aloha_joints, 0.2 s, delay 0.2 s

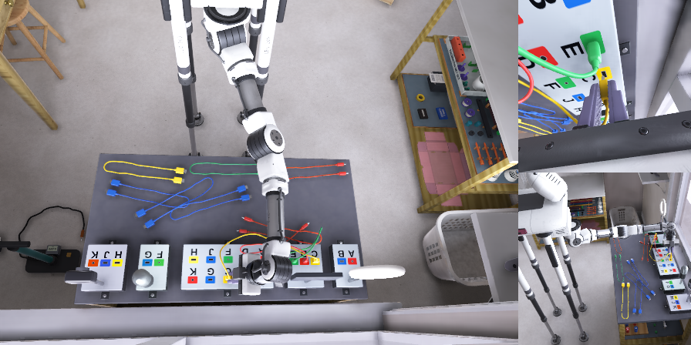R joints -22 73 56 33 -82 -92 88, 931 -10 864, -3 -49 -87, 100 -8 1, 11. Torso joints 669. Base. Camera 1049 -52 1980, -38 13 -92, 8 99 10
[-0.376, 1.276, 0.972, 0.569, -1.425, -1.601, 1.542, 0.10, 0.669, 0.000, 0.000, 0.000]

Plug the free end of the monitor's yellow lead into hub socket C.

[-0.344, 1.281, 0.967, 0.496, -1.424, -1.590, 1.563, 0.00, 0.669, 0.000, 0.000, 0.000]
